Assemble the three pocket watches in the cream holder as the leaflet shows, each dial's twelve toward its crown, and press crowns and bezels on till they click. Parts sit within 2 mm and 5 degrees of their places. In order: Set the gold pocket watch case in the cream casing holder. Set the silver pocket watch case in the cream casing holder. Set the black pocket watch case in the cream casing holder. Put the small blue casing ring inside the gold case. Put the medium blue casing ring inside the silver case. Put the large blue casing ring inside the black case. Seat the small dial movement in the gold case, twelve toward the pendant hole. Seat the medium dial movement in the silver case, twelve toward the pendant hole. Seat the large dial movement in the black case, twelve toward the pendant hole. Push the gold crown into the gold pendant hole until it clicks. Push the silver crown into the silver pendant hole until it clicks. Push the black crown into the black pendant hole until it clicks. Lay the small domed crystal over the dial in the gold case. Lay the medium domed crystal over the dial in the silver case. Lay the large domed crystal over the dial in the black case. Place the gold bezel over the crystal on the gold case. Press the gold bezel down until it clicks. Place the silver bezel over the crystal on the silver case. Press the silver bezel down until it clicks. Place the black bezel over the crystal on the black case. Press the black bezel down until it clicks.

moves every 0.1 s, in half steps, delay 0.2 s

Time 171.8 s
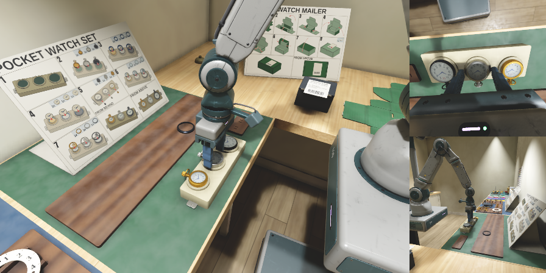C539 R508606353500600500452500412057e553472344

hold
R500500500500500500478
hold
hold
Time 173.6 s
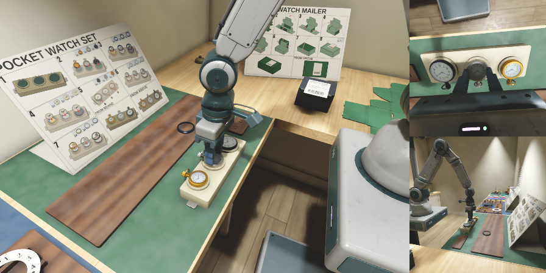C539 R507606352500600500452500412035e552472344

R502488499
R500484500
R500476504
R494468511500500500532
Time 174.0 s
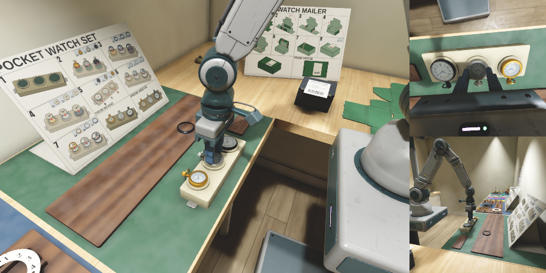C539 R507605353500600500452500412035e553472344

R484472532
R472482555
R464494576
R461498584
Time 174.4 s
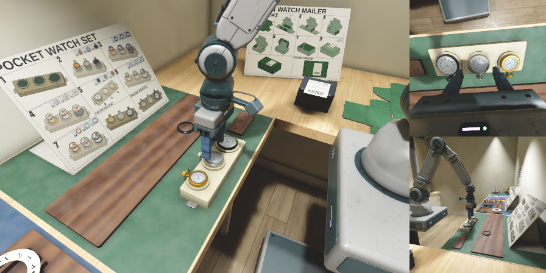C539 R507600354500600500452500412062e556470344

R458500587
R457502588
R457502588501498502500
R459502587
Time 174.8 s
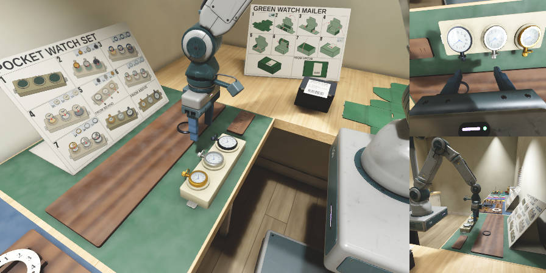C539 R498599372501600499452500412067e553474353

R464504580
R469512567500500500500
R478528543
R489538520
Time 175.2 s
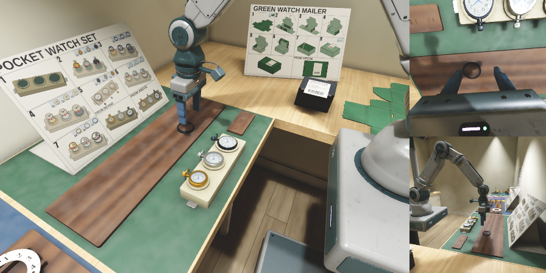C539 R490599389500600499453499412067e548481362

R496534506
R499520503
R500508500
hold
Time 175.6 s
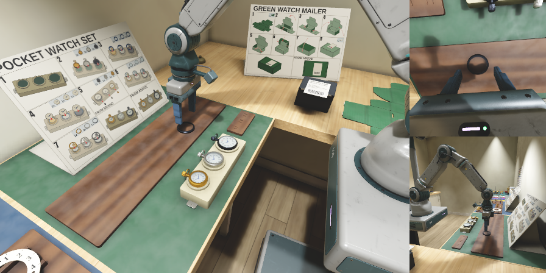C539 R487606395500600499453499412067e544486367

hold
hold
R500512500
R499524498
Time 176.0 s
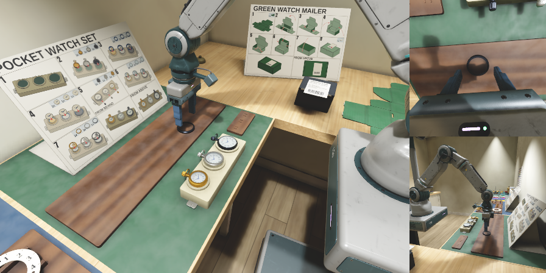C539 R487607395500600499453499412067e544487367

R499534498500498500500
R499536498
R500528500
R500520500
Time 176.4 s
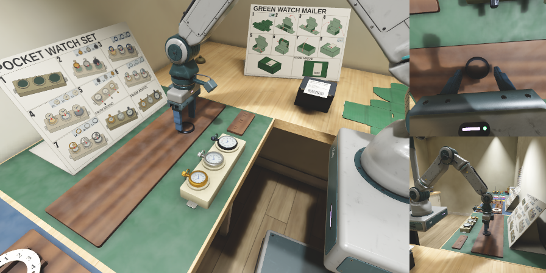C539 R487612395500600499454499411067e542489368

hold
R500504500
hold
R500502500500500500485
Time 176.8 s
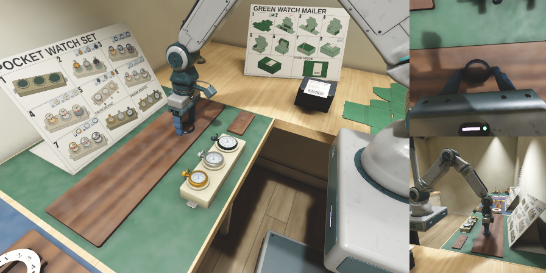C539 R487615395500600499454499411067e540492369

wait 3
R500500500500500500495
hold
hold
R500490500
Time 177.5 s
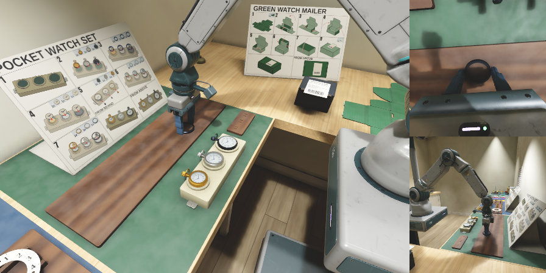C539 R487616395500600499454499411056e540492369

R502478499
R504452498
R511432491
R532430474
R556444455
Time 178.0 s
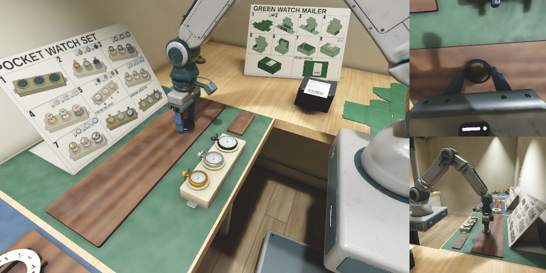C539 R487611395500600500454499411056e542489368

R573468438499502498500
R581488432
R585498430499502498500
R583500431500502500500
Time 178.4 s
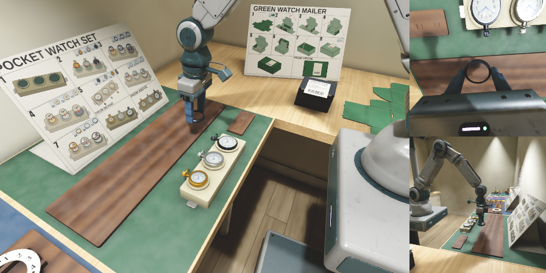C539 R497599387500600500453500412056e552477360

R573502438
R555506453
R532512474
R513514490
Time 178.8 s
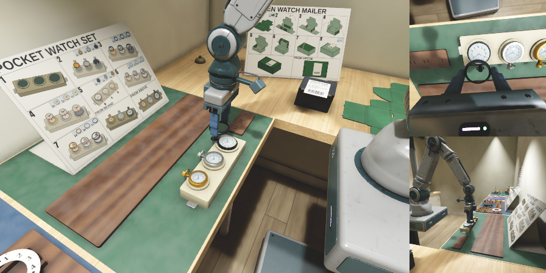C539 R514599373500600500452500412056e561469352

R504512498
R500508500
R500504500500502500500
hold
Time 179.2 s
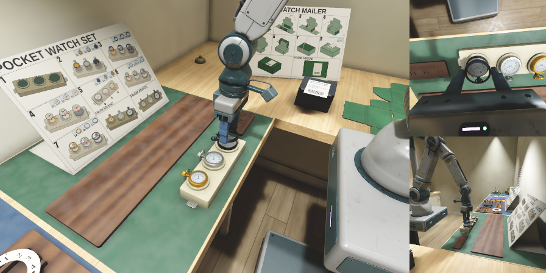C539 R518602369500600500452500412056e561469351

hold
R500510500
R500518500
R501522502
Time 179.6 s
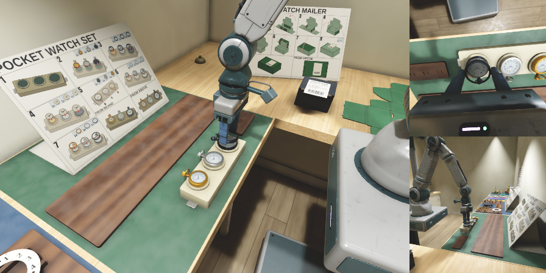C539 R518602369500600500451500413056e561469351

R501518502
R500512500
R500508500
hold
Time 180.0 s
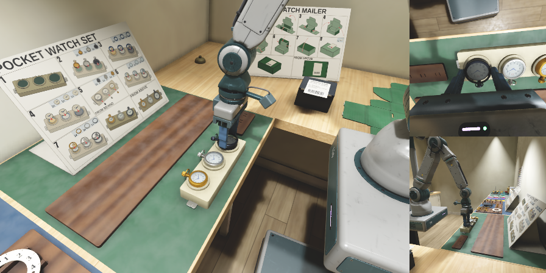C539 R518606369500600500451500413056e558471353

R500502500500500500510
R500500500500500500507
hold
hold
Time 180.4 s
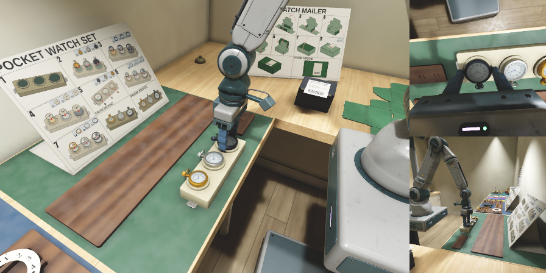C539 R518607369500600500451500413061e557471353

hold
hold
R500492500
R500484500
R500486500498500501500
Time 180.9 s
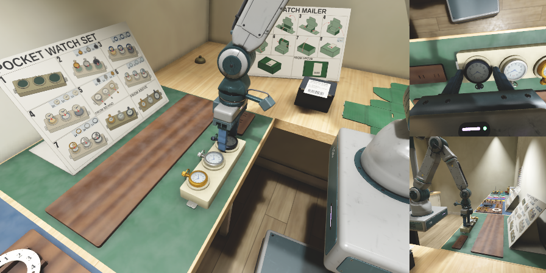C539 R518607369500600500451500413063e557471353

R500492500
R500498500
hold
R501500497500500500478
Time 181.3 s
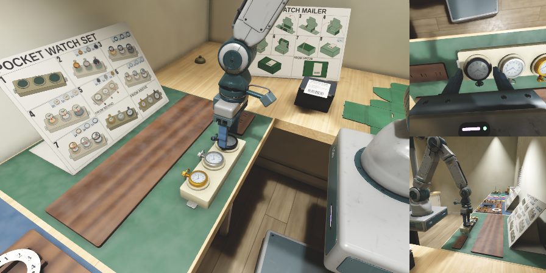C539 R518605370500600499451499413063e559470353

R500500500
hold
hold
hold
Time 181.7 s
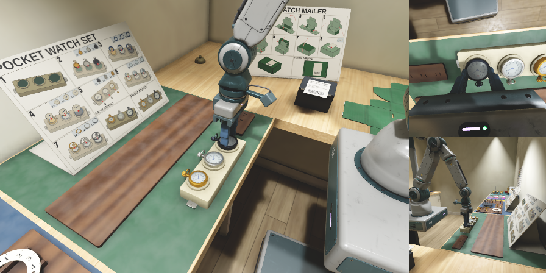C539 R518605369500600499451499413041e559470353

R500504500
R500508500
R500512500
R500514500
R500514500
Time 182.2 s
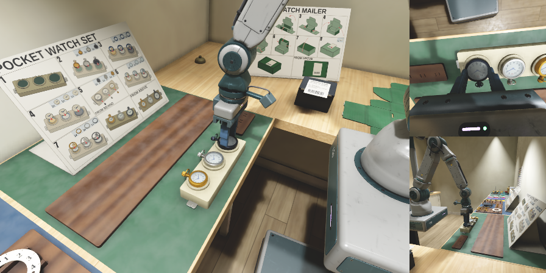C539 R518606369500600499451499413041e559470353

R500520500
hold
hold
R502512499
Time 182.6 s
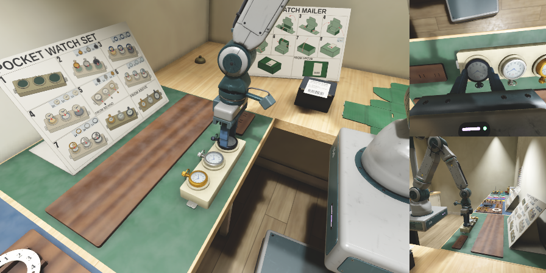C539 R518606369500600499451499413041e557471353

R502506499
R502500499
R502492499
R502476499
R502462499500500500540
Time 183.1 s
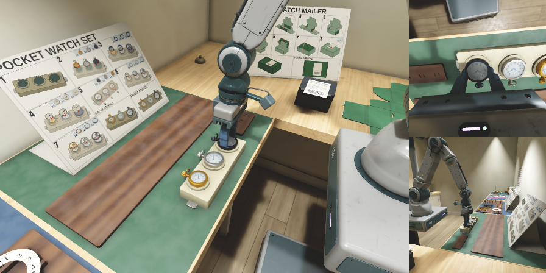C539 R518606369500600499451499413041e558471353

R505444496500500500540
R510430493500500500540
R516420491500500500529
R522422490
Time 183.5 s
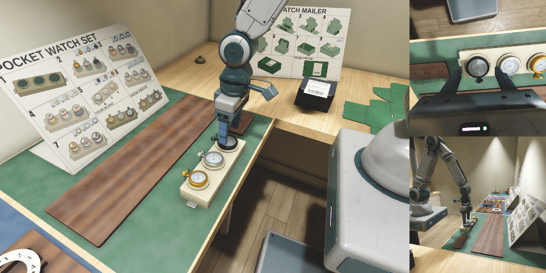C539 R518599369500600499451499413081e563467350

R521432488
R521444488
R515462493
R509480496
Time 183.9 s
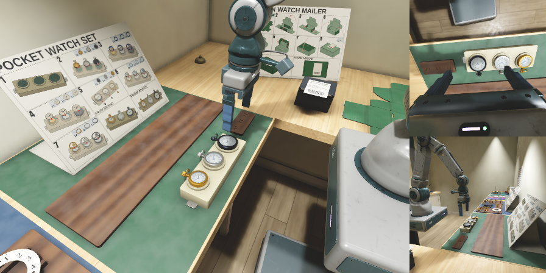C539 R522583367500600499451499413110e577461342

R504492498
hold
hold
hold
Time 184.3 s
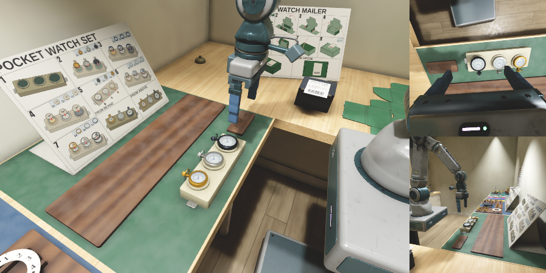C539 R524578366500600499451499413110e583459339

hold
hold
hold
hold
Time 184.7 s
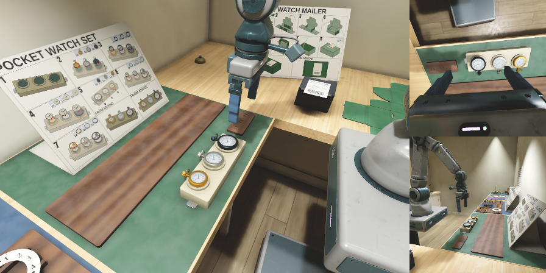C539 R524578366500600499451499413110e583459339

hold
hold
hold
hold
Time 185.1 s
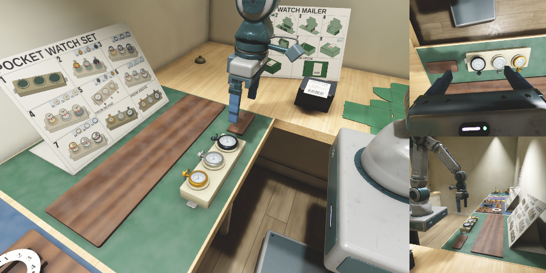C539 R524578366500600499451499413110e583459339

done
